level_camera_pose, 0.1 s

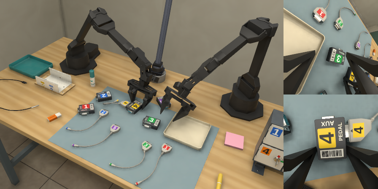R 17 815 941, -13 97 -19, -78 2 63, 60. L 144 753 805, -53 78 -33, -84 -53 11, 66. Camera 828, 3 62 78, 100 -4 0
R504704485487597481422502563060 L536688451447578467416447511066

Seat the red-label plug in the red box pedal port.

R504704485487597481422502562060 L536689447451580465413455519065
